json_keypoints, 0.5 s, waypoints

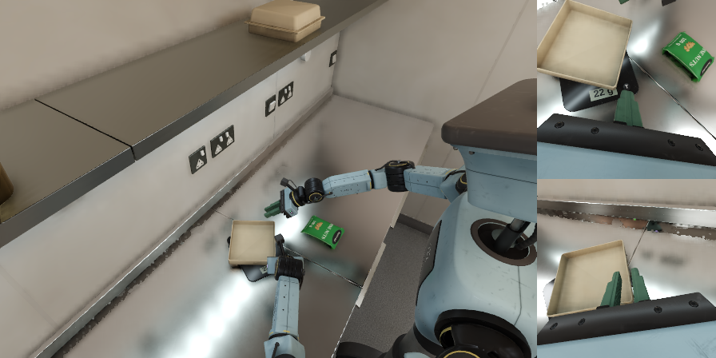R 607 -241 1007, 71 37 -60, 47 -88 1, 19. L 461 -79 992, 33 -56 -76, -86 -51 0, 0. Camera 228 498 1917, 34 -66 -66, -88 -48 3
{"right": {"points": [522.8, -285.8, 1079.3, 598.3, -224.1, 1006.8, 616.6, -258.3, 1007.1]}, "left": {"points": [422.0, -12.0, 1083.7, 452.7, -83.9, 992.1, 469.9, -73.7, 992.1]}}

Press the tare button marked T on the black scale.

{"right": {"points": [523.3, -284.8, 1079.0, 598.8, -223.3, 1006.2, 617.0, -257.4, 1006.4]}, "left": {"points": [425.8, -19.0, 1077.7, 456.5, -91.0, 986.1, 473.9, -80.7, 986.1]}}
